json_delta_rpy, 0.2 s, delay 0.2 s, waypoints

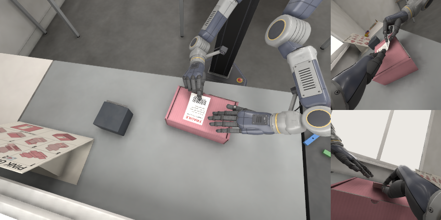R 517 -11 105, 75 40 -53, 62 -13 77, 0, tips 15 42 124, 17 52 125, 6 45 63, -10 43 56, -22 41 51. L 565 151 78, 5 -17 -98, -14 97 -18, 28, tips 56 -104 74, 26 -141 101, 4 -153 102, -18 -145 97, -39 -123 85. Base. Camera 806 43 682, -30 -25 -92, -41 91 -11

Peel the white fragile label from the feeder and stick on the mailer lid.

{"right": {"position": {"x": 0.0, "y": 0.0, "z": -4.0}, "rotation": {"roll": 0.0, "pitch": 1.4, "yaw": 0.0}, "thumb": {"thumb_x": 2.6, "thumb_y": 9.1, "thumb_z": -3.0}, "index": {"index_x": 1.6, "index_y": -10.5, "index_z": -4.7}, "middle": {"middle_x": 0.0, "middle_y": 0.0, "middle_z": -0.1}, "ring": {"ring_x": -0.1, "ring_y": 0.2, "ring_z": -0.4}, "little": {"little_x": 0.7, "little_y": -0.9, "little_z": 0.8}}, "left": {"position": {"x": 2.2, "y": -53.8, "z": -10.0}, "rotation": {"roll": -0.2, "pitch": -0.3, "yaw": -1.1}, "grip": 0.30, "thumb": {"thumb_x": 0.0, "thumb_y": 0.0, "thumb_z": -0.1}, "index": {"index_x": -0.1, "index_y": -2.3, "index_z": -3.2}, "middle": {"middle_x": -0.2, "middle_y": 0.1, "middle_z": 0.5}, "ring": {"ring_x": 0.1, "ring_y": 0.0, "ring_z": 0.0}, "little": {"little_x": 0.0, "little_y": 0.5, "little_z": 0.5}}, "base": {"forward": -0.4, "left": 0.1, "turn_left": 0.0}}
